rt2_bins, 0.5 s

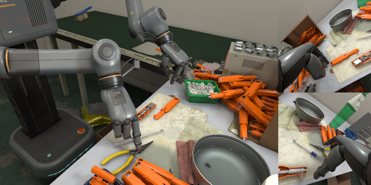R 721 -103 794, 0 0 -100, 86 -51 0, 69, tips 17 -12 122, 29 104 124, 6 44 75, -13 40 66. L 722 168 836, 1 0 -100, -100 0 -1, 0, tips 24 -44 81, 24 -48 124, 6 -44 75, -13 -40 67. Camera 956 -388 1192, -46 67 -57, 82 58 2

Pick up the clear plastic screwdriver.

0 128 129 121 128 124 93 164 128 146 116 127 113 121 128 128 128 128 128 128 128 128 128 128 128 128 255 128 128 128 128 128 128 128 128 128 128 128 128
